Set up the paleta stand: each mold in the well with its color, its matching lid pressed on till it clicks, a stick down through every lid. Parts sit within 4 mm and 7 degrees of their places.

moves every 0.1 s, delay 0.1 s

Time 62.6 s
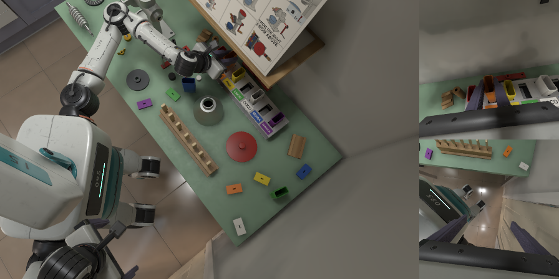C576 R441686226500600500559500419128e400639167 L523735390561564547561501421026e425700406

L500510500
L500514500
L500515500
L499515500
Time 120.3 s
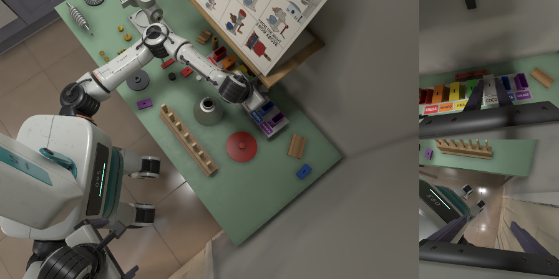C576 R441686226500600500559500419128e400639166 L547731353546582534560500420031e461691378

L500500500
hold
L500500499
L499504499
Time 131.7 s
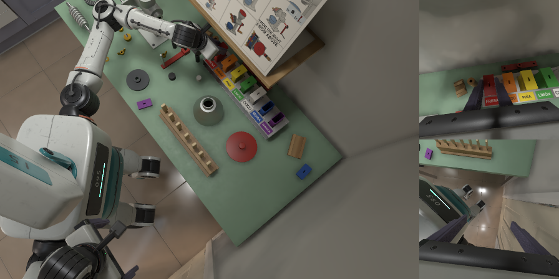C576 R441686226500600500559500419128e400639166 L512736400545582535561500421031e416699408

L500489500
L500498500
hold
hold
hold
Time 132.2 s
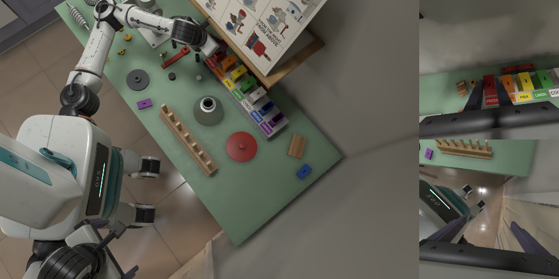C576 R441686226500600500559500419128e400639166 L512732400545582535561500421031e417699408

L499504500
L499509499
L499513499
L500514500
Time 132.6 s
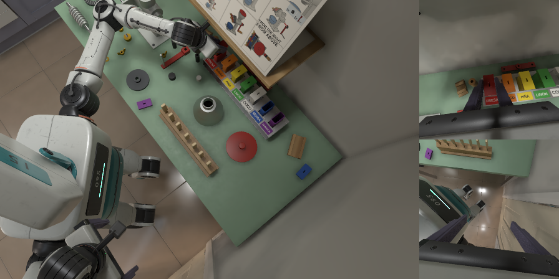C576 R441686226500600500559500419128e400639166 L512734400546582535561500421031e417699408

L500511500
L500508500
L500506499
L500504500
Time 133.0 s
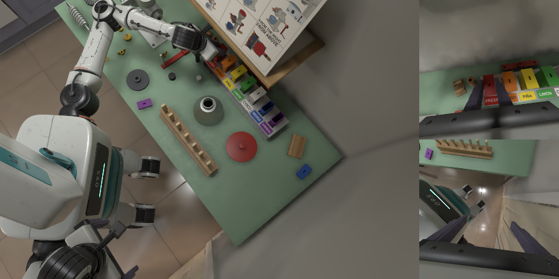C576 R441686226500600500559500419128e400639166 L512739400546582535561500421031e415700408

L500504500
hold
hold
L500497500
L500489500
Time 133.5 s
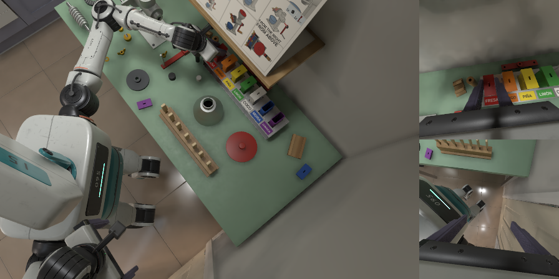C576 R441686226500600500559500419128e400639166 L512738399545582535561500421031e415700408

L500481501
L500481500
L500489499
hold
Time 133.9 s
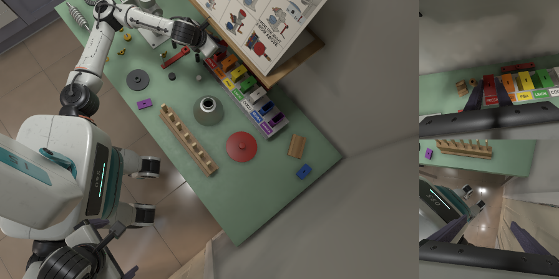C576 R441686226500600500559500419128e400639166 L512732399545582535561500421031e417699408

hold
hold
L502505502
L503509503
L502513502
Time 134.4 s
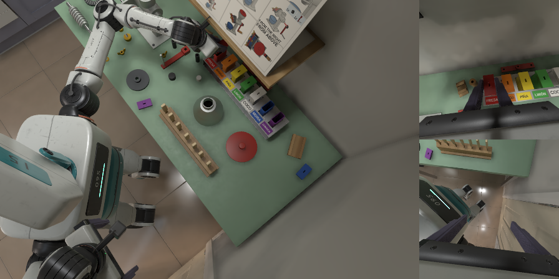C576 R441686226500600500559500419128e400639166 L512732400545582535561500421031e417699408

L500514500
L500512499500500499500
L500508500
L500506500
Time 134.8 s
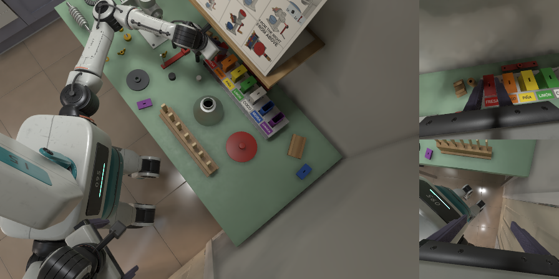C576 R441686226500600500559500419128e400639166 L513738400546582535561500421031e416700408

L500504500
L500502500
hold
hold
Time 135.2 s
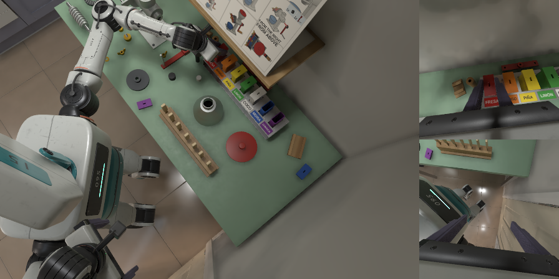C576 R441686226500600500559500419128e400639166 L513739400546581535561500421031e415700408

L500505500499500501500
L500509500498500502500
L500512500
L500515500498500503500
L499517500
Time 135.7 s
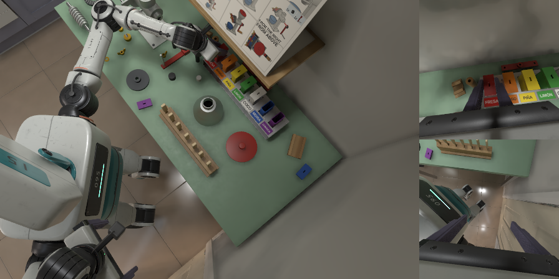C576 R441686226500600500559500419128e400639166 L513740400546582534561499421031e415700408

L499519500498500504500
hold
hold
L499510500499500502500
L500503500500500501515
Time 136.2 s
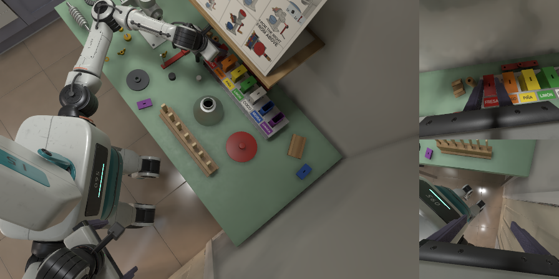C576 R440686226500600500559500419128e400639166 L513740400546582535561499421031e416700408

L500501500500500500500
hold
hold
L500499501
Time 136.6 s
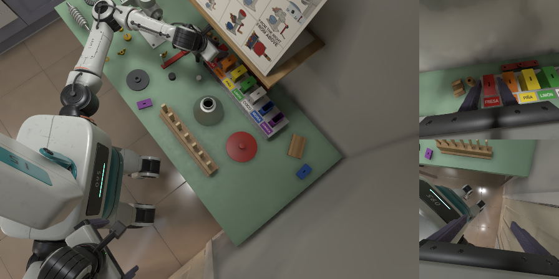C576 R441686226500600500559500419128e400639166 L512740400546581535561499421046e415700408

L500490500
L499482499500502500500
L495483492500510501500
L490489486500519501500
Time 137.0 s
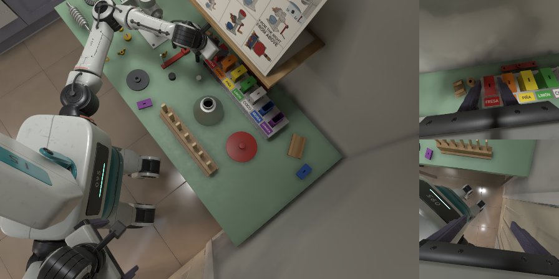C576 R441686226500600500559500419128e400639166 L512736400546582534560499420046e415700408

L485495481500526501500
L482498477500531501500
L480500475500533501500
L479501475499533501515e469503501
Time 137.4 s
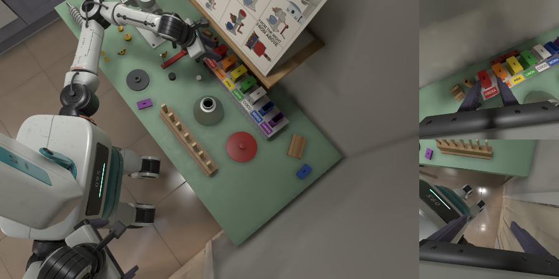C576 R441686226500600500559500419128e400639166 L506733392554582516527500404046e404699410

L478502476500533501500e473505500
L476502476500533501500e477504499
L474503477500534501500e480503497
L472504478500534500500e483504497
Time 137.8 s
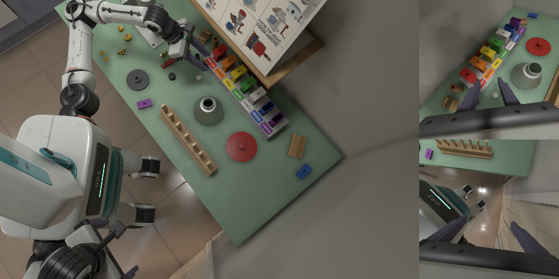C576 R441686226500600500559500419128e400639166 L495734380553583484472500404061e389701409

L471505478500533500500e487504498
L469505479500533501500e491503499
L467505481500534501500e495503499
L466506482500534500500e498503499
